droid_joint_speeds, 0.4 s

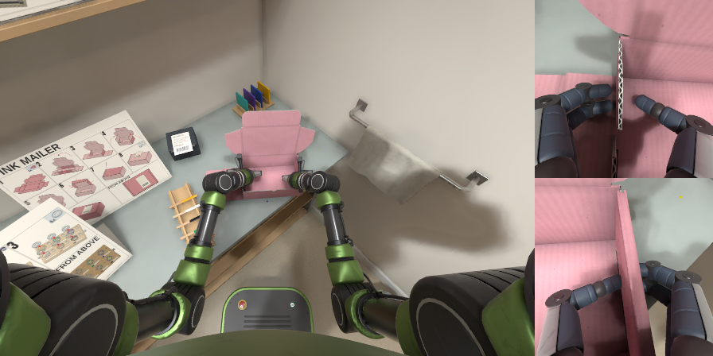R joints -5 0 98 38 -64 69, 608 -127 13, 66 -6 -75, 4 -99 11, 2, tips 0 -9 124, 12 11 130, -12 10 129. L joints -10 0 99 37 -57 79, 611 95 29, 67 4 -74, 6 -100 0, 28, tips 0 23 130, 12 -23 131, -12 -21 131. Torso joints 629. Base. Head 0 58. Camera 101 0 800, 53 0 -85, 0 -100 0

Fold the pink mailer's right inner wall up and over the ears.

[0.00, 0.00, 0.00, 0.00, 0.00, 0.00, 1.00, 0.000, 0.000, 0.003, 0.000, 0.000, 0.000, 0.000, 0.000, 0.000, 0.00, 0.00, 0.00, 0.00, 0.00, 0.00, 0.71, 0.000, 0.000, 0.000, 0.000, 0.003, 0.000, 0.000, 0.000, 0.000, 0.000, 0.000, 0.000, 0.000, 0.00, 0.00]
